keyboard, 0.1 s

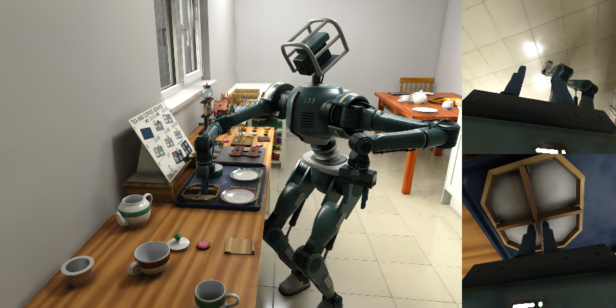R -123 631 1366, 0 100 1, 14 -1 99, 15. L 410 539 1043, 0 100 0, -78 0 63, 49. Base. Camera 1411, -1 33 95, 100 2 0

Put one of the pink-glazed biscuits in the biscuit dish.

R> r6 z5
